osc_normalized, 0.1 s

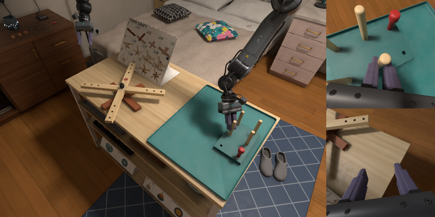R 386 -363 185, 49 37 -79, 60 -80 0, 56. L 305 614 77, 36 50 -79, 81 -59 0, 14. Base. Camera 948 739 825, -52 -44 -74, -64 76 0

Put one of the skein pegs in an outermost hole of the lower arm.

[0.000, 0.000, 0.000, 0.000, 0.000, 0.000, -0.20, 0.000, 0.001, 0.050, 0.000, 0.000, 0.000, 1.00, 0.000, 0.000, 0.000]
